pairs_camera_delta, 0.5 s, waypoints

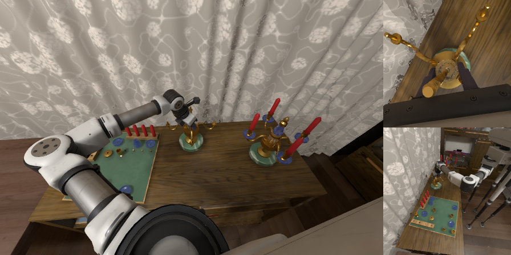R -4 -13 720, 30 40 87, 72 51 -48, 43. Base. Camera 1444, 0 -69 -73

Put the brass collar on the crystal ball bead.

position x=-2 y=-9 z=-11 rotation rx=+0.2 ry=-0.6 rz=-0.2 grip=+15 | base forward=+0 left=+0 turn_left=+0.0
